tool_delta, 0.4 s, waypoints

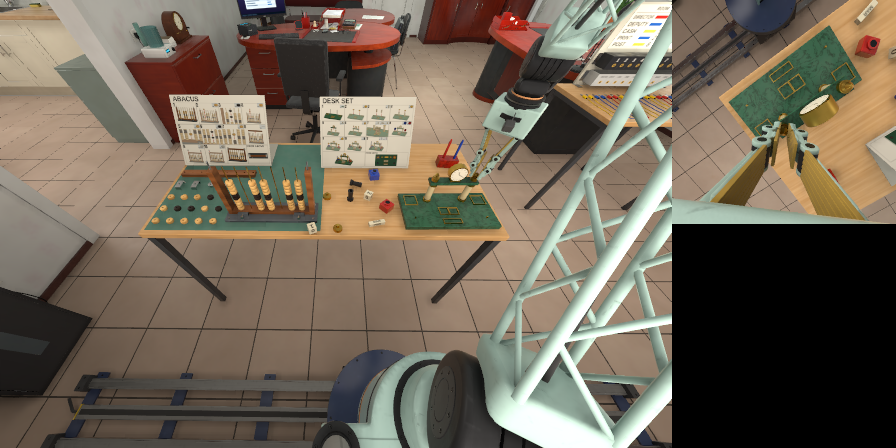R 515 518 650, 0 100 0, -73 0 69, 14. Base. Camera 1447, 0 79 62, 100 0 0

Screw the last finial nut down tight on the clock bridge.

R500500500500500577493 B500500500
